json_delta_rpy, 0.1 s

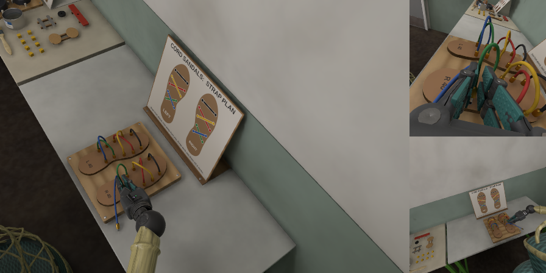R 611 -147 84, 2 91 -42, 100 -2 0, 11. Base. Camera 456 -715 1206, 37 43 -82, 83 -55 8

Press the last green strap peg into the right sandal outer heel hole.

{"arm": {"position": {"x": -0.2, "y": 0.0, "z": -2.0}, "grip": 0.00}}
